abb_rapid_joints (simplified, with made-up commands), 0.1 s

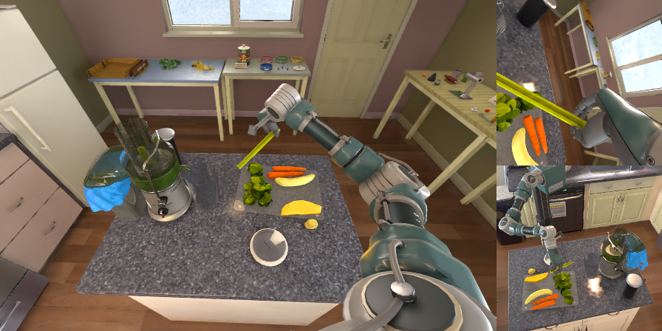R joints 47 57 -33 94 36 -77 7, 617 -411 289, 3 -42 -91, 100 8 0, 15, tips 15 31 124, 24 61 125, 7 62 125, -10 42 56, -22 41 51. Torso joints 915. Base. Head -28 45. Camera 126 -45 725, 62 -33 -71, -47 -88 0
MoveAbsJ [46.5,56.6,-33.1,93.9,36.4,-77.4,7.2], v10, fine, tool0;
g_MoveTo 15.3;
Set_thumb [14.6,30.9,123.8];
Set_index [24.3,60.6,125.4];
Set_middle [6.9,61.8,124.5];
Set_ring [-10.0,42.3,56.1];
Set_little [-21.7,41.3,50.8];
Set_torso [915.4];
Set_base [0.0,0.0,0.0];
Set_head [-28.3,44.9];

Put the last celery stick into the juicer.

MoveAbsJ [54.4,51.1,-36.8,93.4,32.2,-82.8,2.9], v400, fine, tool0;
g_MoveTo 0.3;
Set_thumb [16.0,46.3,118.9];
Set_index [22.6,51.7,122.6];
Set_middle [6.3,54.5,121.7];
Set_ring [-10.5,41.8,56.8];
Set_little [-21.3,41.3,50.7];
Set_base [0.0,0.2,0.0];
